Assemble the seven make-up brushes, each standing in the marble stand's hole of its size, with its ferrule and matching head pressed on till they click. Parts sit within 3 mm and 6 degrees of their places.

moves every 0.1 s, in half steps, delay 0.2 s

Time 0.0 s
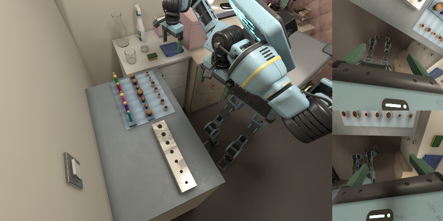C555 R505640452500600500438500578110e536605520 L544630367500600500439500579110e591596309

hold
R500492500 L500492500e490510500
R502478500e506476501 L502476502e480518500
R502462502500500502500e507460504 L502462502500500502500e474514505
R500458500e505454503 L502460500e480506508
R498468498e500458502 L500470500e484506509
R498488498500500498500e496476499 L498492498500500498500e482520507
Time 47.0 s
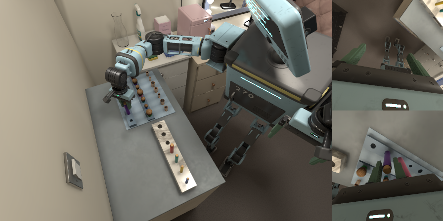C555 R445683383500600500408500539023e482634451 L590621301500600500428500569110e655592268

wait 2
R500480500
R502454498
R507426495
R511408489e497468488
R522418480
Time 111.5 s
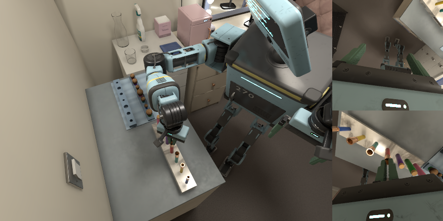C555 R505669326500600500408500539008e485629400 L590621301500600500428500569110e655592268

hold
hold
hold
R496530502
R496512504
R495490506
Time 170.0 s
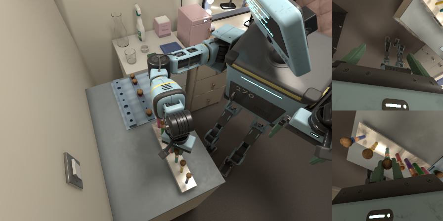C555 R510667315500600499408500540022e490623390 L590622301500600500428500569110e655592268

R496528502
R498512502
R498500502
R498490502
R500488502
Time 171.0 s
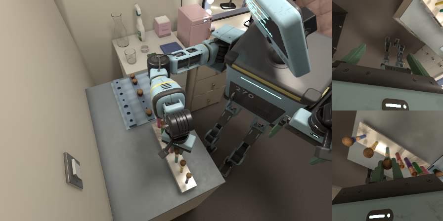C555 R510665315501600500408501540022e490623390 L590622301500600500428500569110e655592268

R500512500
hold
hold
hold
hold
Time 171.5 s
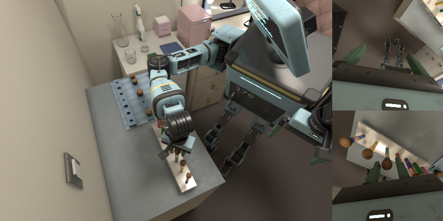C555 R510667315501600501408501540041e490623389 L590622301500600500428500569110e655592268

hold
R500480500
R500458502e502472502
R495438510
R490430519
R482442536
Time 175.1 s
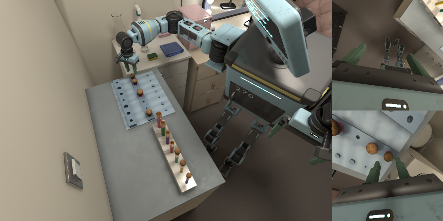C555 R443686453501600500408501540041e509628493 L590622301500600500428500569110e655592268

hold
R500502500
R500512498
R500524498
R498534498
R498540500
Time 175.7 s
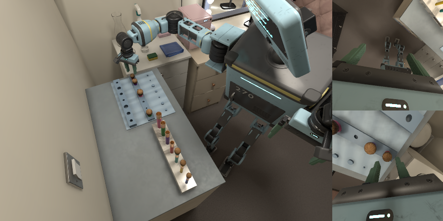C555 R443687453501600500408501540041e509628493 L590622301500600500428500569110e655592268

R500532500
R500522500
hold
hold
hold
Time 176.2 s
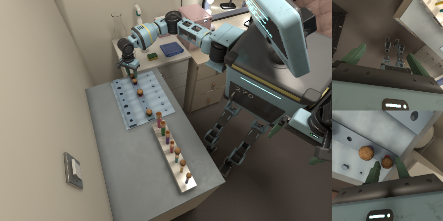C555 R442696453501600500408501540041e508628492 L590622301500600500428500569110e655592268

R500500500500500500460
hold
hold
hold
hold
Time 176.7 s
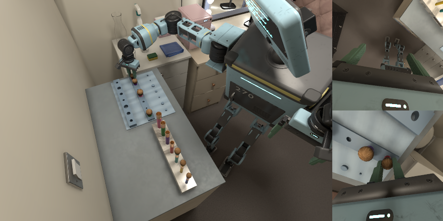C555 R442696453501600500408501540025e508628492 L590622301500600500428500569110e655592268

hold
R500480500
R500456498
R503430494
R505408488e502502502
R512400477e494502495
R520406460e489502491
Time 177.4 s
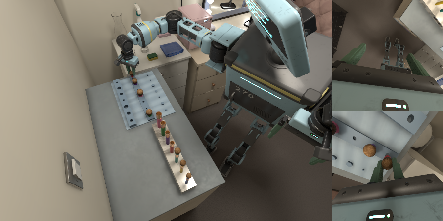C555 R442687452501600500408501540024e508628493 L590622301500600500428500569110e655592268

R530426437
R538446419
R543468410
R546484402
R548490400
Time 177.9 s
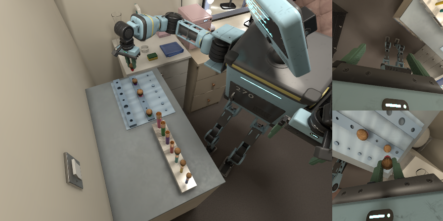C555 R449665439500600501408500540024e505628490 L590622301500600500428500569110e655592268

R548490400
R546490402
R546490400
R548490402
R548490402e460492434
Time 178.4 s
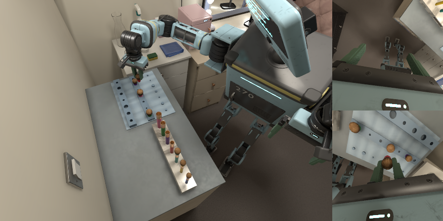C555 R462661412500600501408500540024e496627479 L590622301500600500428500569110e655592268

R548490400e461486424
R548490400e466484422
R548490402
R548488402
R548490402
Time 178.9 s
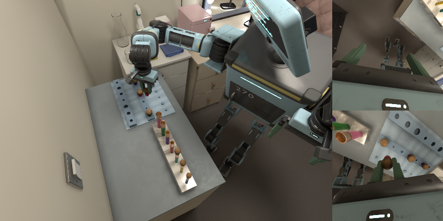C555 R476658386500600501408500540024e485624460 L590622301500600500428500569110e655592268

R548490402
R548492402
R548494402e498484401
R548500402e504486404
R546504402e509494404
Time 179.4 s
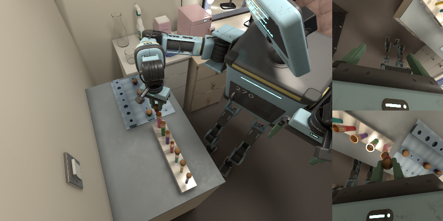C555 R489656359500600501408500540024e480621433 L590622301500600500428500569110e655592268

R546512404e515500405
R543516410e521500414
R535520431e518504436
R523516454e514502457
R510512479
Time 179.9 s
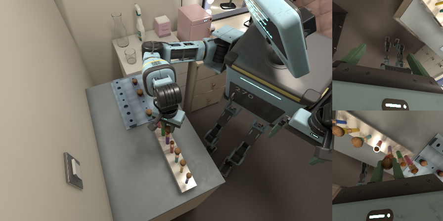C555 R502658333501600501408500540024e483619406 L590622301500600500428500569110e655592268

hold
hold
hold
R498506500
R498512500
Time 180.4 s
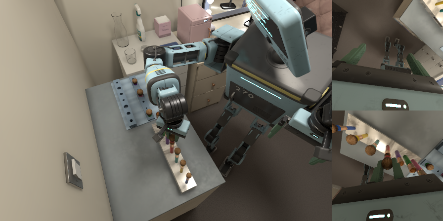C555 R506660327500600500408500540024e485620400 L590622301500600500428500569110e655592268

R498518500
R500520500
R500520500
R500520500
R500530502
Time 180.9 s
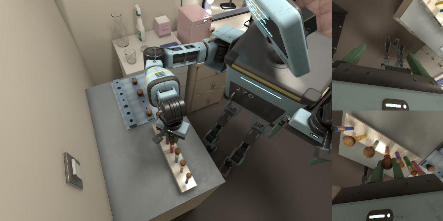C555 R505663327500600500408500540024e485621401 L590622301500600500428500569110e655592268

R500538502
R498542502
R498544502
hold
R498542504
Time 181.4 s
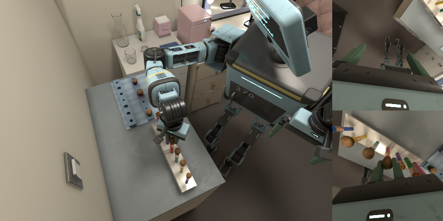C555 R505665326500600499408500540025e485623401 L590622301500600500428500569110e655592268

R498528504
R498514504
R498500502
R498490502
R500488502
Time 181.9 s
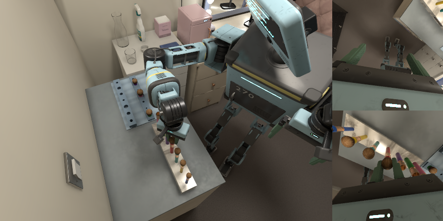C555 R506665326500600499408501540025e485623401 L590622301500600500428500569110e655592268

hold
hold
hold
R500506502
R500512502502500500519
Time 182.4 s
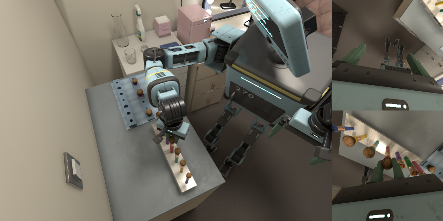C555 R505664326501600500408501540025e485622401 L590622301500600500428500569110e655592268

hold
R498504500
hold
hold
hold
